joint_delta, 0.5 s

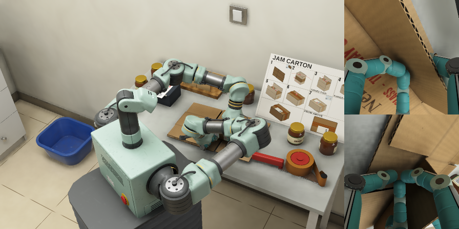R joints 95 0 -108 116 -158 92 -105, 447 117 31, 53 23 -81, 74 33 58, 6, tips 0 -16 144, 9 2 143, -8 1 144. L joints 96 17 -107 74 -89 99 -135, 506 59 43, -33 -15 -93, -85 -39 37, 3, tips 0 18 136, 6 0 129, -6 -1 129. Torso joints 267. Base. Camera -409 -961 1380, 40 64 -65, 81 -58 -7

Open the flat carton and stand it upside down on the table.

R477495483468485475500527t500529481i465483469m534483468 L499499500493503505493509t500477479i478510479m523511478 B500500500
